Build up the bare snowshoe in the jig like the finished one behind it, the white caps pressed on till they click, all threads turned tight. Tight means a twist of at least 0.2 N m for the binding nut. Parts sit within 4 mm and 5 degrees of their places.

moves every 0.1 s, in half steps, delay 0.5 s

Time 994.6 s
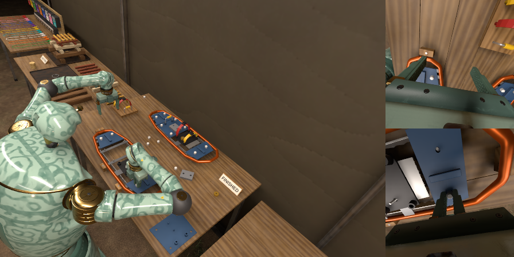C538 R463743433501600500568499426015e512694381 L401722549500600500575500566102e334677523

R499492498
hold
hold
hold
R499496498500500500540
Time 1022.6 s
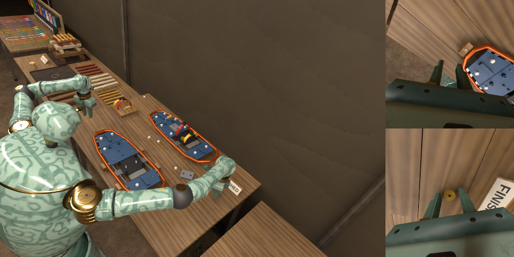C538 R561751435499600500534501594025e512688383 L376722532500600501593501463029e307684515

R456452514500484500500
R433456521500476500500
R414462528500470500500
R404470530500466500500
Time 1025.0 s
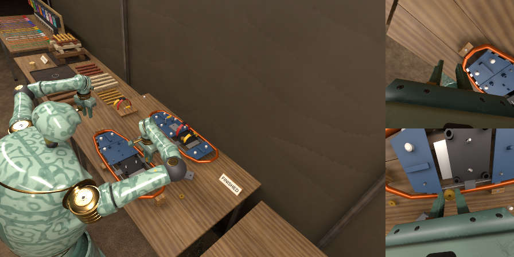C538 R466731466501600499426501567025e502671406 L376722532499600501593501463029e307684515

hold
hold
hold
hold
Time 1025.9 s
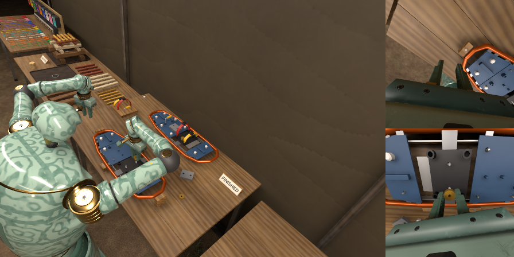C538 R455735470500600499418501557025e498674412 L376722532500600501593501463029e307684515

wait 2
R497506499
R496514502502500499500
R498518501
R500516500
R499510498
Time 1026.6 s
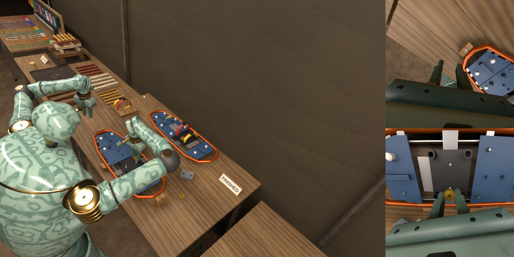C538 R455735469500600499418501557025e498674412 L376722532500600501593501463029e307684515

hold
hold
hold
R499506498e501514502
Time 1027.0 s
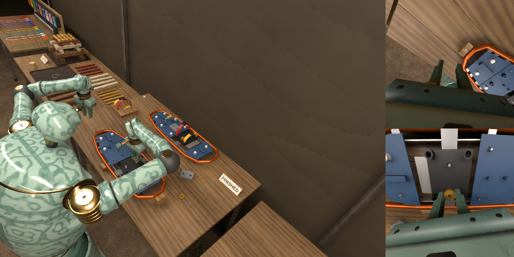C538 R455739469500600500418501557025e499676412 L376722532500600501593501463029e307684515

R499514498500506500500
R499512498500544500500
R499504498501586502500
R500502500500608500500
R500502500500612500500
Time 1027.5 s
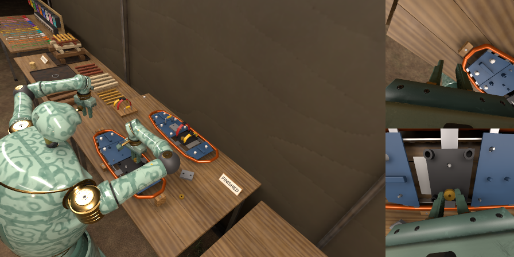C538 R455739469501600500418501557025e499677412 L376722532500600501593501463029e307684515

R500502500500612500500
R499502498500612500500
R499502498500614500500e502534499
R499502498500614500500
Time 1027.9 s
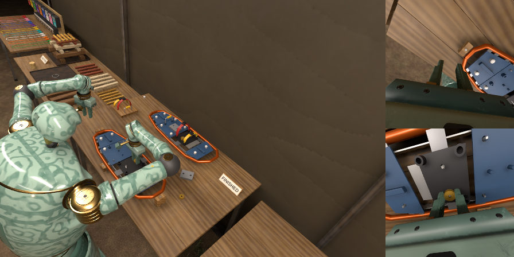C538 R454741469500600500447500585024e499681413 L376722532500600501593501463029e307684515

R499502498500614500500
R499502498500612500500
R499502498500612500500
R499502498500612500500e497538499
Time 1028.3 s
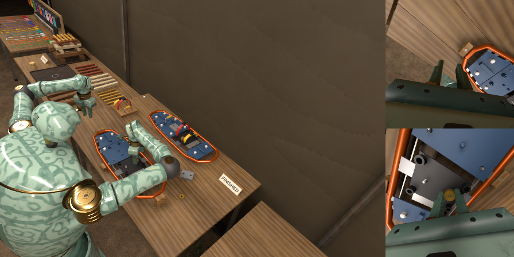C538 R454741470500600500525500597023e499686413 L376722532500600500593501463029e307684515

R499502498500612500500
R499502498500612500500
R499502498500612500500
R499502498500612500500
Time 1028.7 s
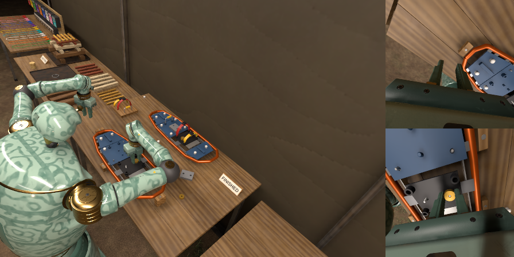C538 R454741470500600500588500548023e499692413 L376722532500600501593501463029e307684515

R499502498500614500500e498512501
R499502498500612500500e500502500
R499502498500612500500e500498500
R499502498500612500500e500498500
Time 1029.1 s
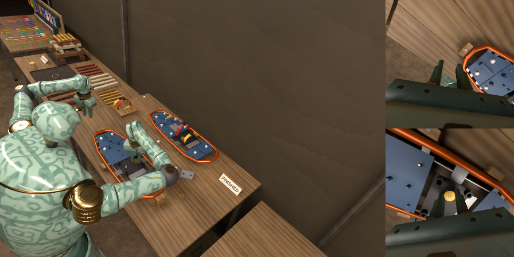C538 R455741470500600500595500469023e498698413 L376722532500600501593501463029e307684515

R499502498500612500500e500498500
R499502498500612500500e500498500
R497502499500612500500e498502501
R497502499500612500500e499504503
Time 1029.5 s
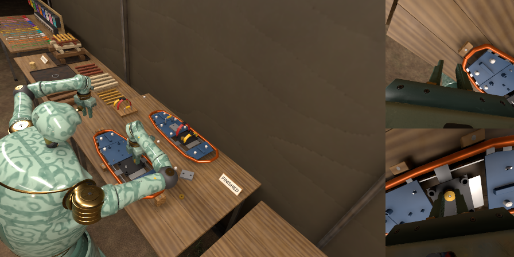C538 R455741470500600500543500410023e498700412 L376722532500600501593501463029e307684515

R497502499500614500500
R499502498500612500500
R500502500500612500500
R500502500500604500500
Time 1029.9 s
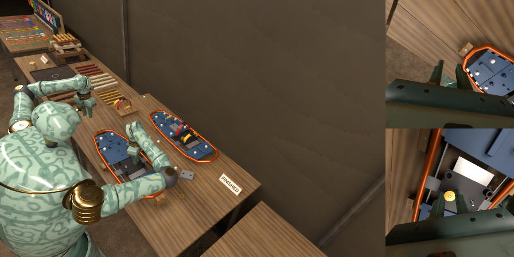C538 R455741469500600501464501407023e498699412 L376722532500600501593501463029e307683515

R498502501500568500500
hold
hold
hold
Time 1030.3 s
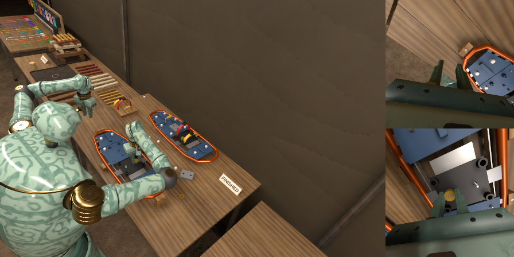C538 R455741469500600500407501463023e497703413 L376722532500600501593501463029e307684515

R500502500500500500510
hold
hold
hold
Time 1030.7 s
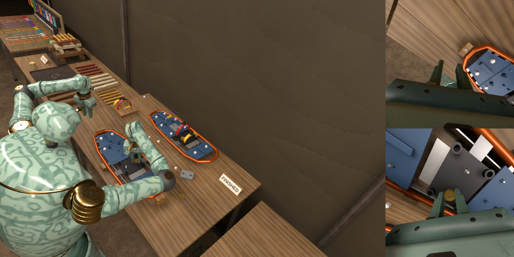C538 R455741469500600500400500502023e496706413 L376722532500600501593501463029e307684515

R499498498500476500500
R499500498500436500500
R500500500500406500500
R500498500500394500500
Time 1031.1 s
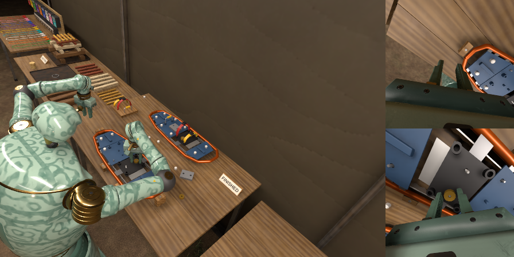C538 R455741470500600500400500502033e496706413 L376722532500600500593501463029e307684515

R499498498500392500500
R499498498500392500500
R500498500500394500500
R500498500500392500500
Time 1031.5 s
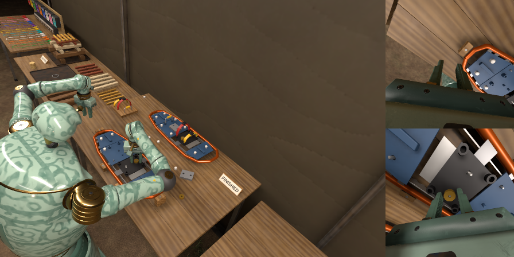C538 R455742469501600500404500472033e497702413 L376722532500600501593501463029e307684515

R498498501501392502500
R497498499501394502500
R499498498500394500500
R499500498500392500500
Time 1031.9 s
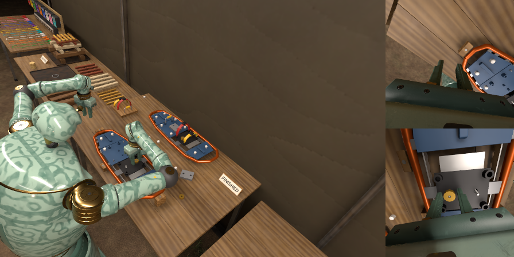C538 R455741469501600500452500412033e499696413 L376722532500600501593501463029e307684515

R500500500500392500500e500480500
R500498500500392500500
R500498500500394500500
R500498500502394499500
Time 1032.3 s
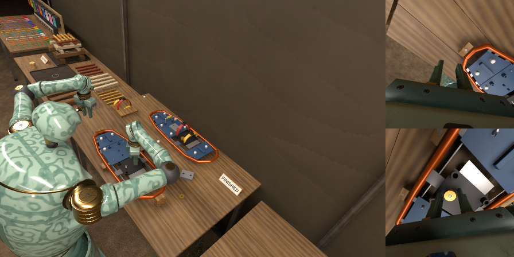C538 R454741469500600500528500404033e500689412 L376722532500600501593501463029e307684515

R499498498502392499500
R499498498500392500500
R499498498500392500500
R500500500500392500500
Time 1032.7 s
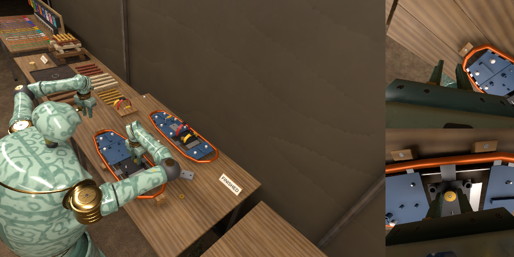C538 R455741470500600500588500453033e500684412 L376722532500600501593501463029e307684515

R500498500500394500500
R499498498500394500500
R499498498500392500500
R500498500500392500500
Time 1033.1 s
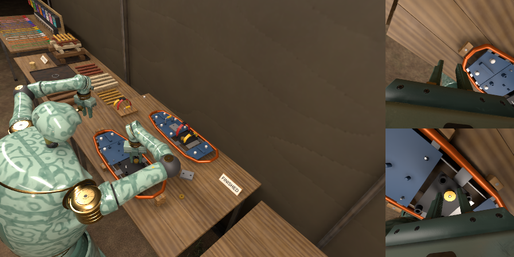C538 R455741469500600500596500529033e499679412 L376722532500600501593501463029e307684515

R500500500500392500500
R499498498500392500500
R499498498500394500500
R498498501500392500500
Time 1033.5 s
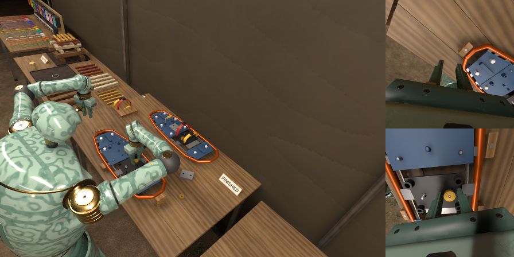C538 R455741469500600500547500588033e498675412 L376722532500600501593501463029e307684515

R500500500500392500500
R499500498500394500500
R499498498500392500500
R498498501500392500500
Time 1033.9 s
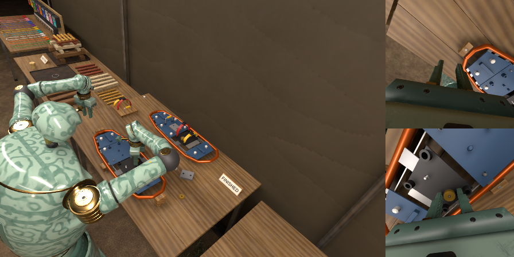C538 R455741469500600500470500595033e497671413 L376722532500600501593501463029e307684515

R500498500500416500500
R499500498500458500500
hold
R500498500
